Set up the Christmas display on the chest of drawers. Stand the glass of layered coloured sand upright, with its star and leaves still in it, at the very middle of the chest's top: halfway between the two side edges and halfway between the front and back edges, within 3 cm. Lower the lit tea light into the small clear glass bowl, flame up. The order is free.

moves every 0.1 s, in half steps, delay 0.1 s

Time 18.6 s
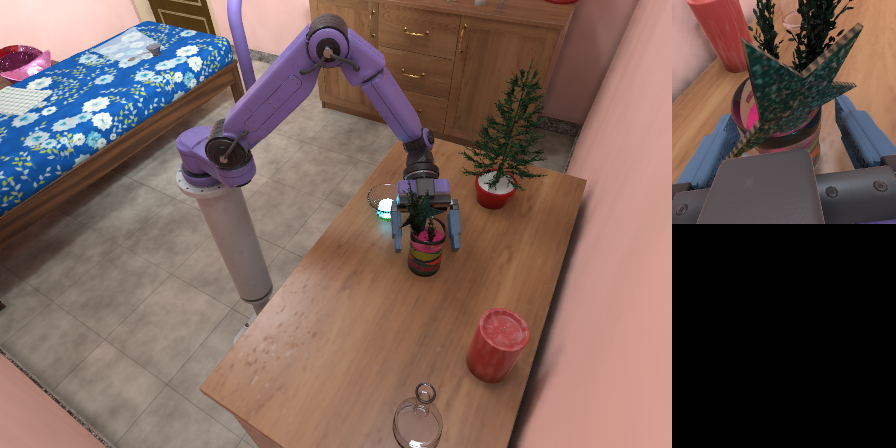C547 R532650367497539408400500503093e492575419

R500500508
R501496523
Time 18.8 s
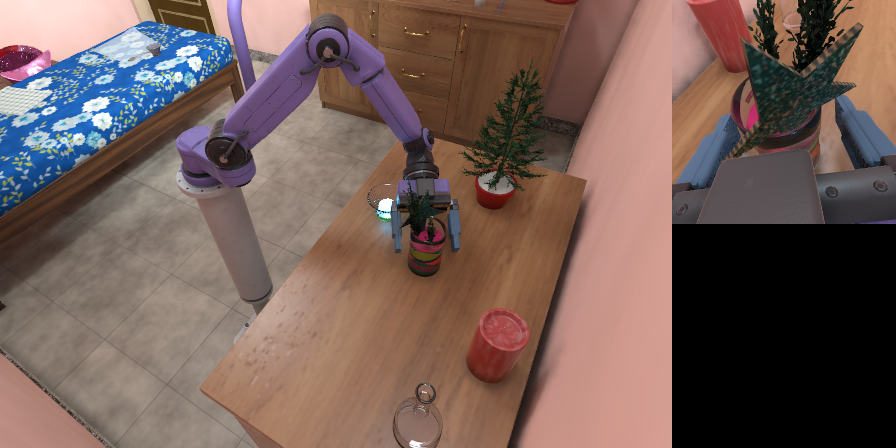C547 R532650367497539408400500503093e492575420

R501492543
R502488562502500498500
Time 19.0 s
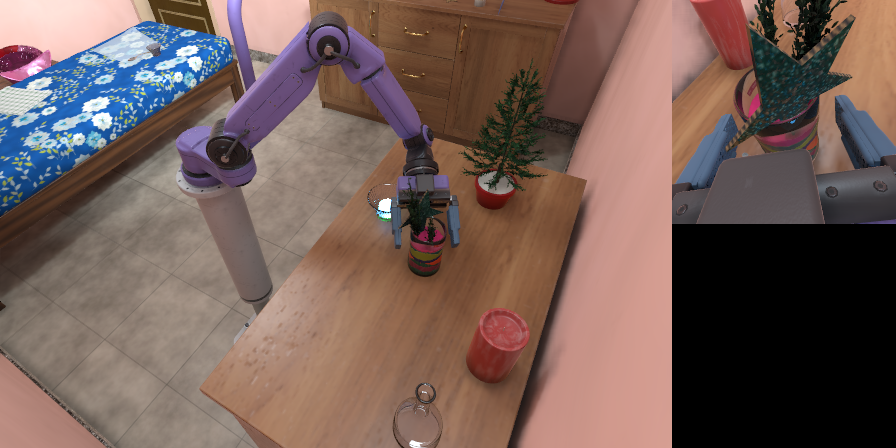C547 R532649374498539408400500503093e492574423

R502484568508500500500
R502478562515500499500
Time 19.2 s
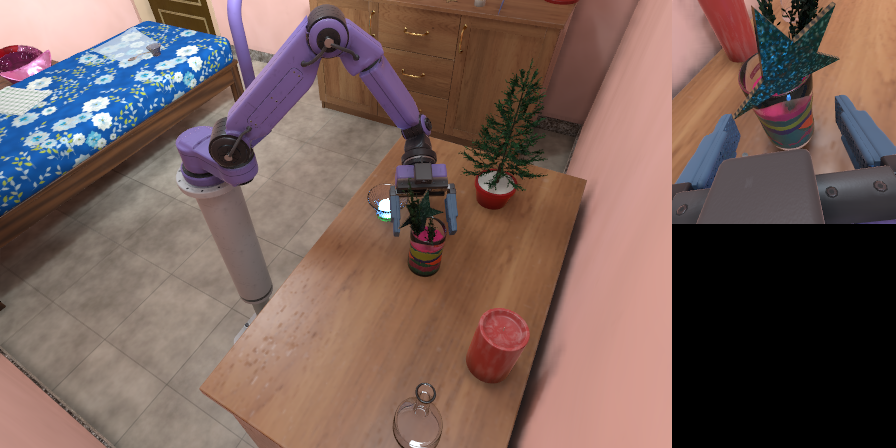C547 R532648380498542409400500502093e491572427

R501474553520500500500
R502472549522500501500
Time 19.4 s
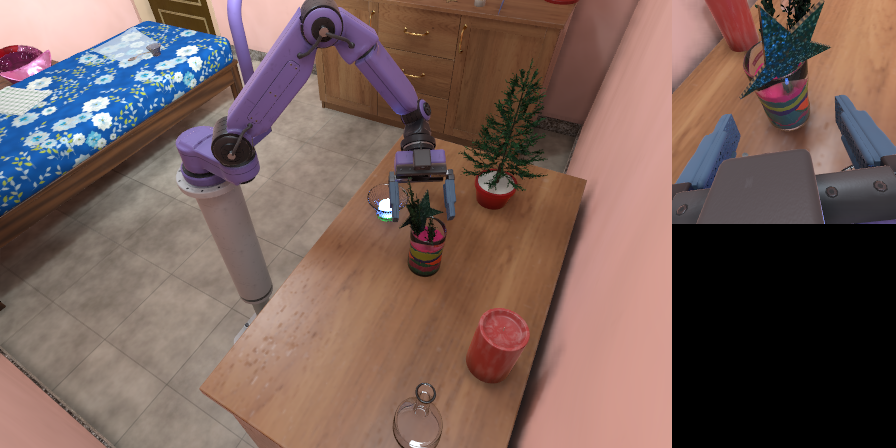C547 R532644387498550414400500502093e488568429

R502474541521500498500
R502482529516500499500
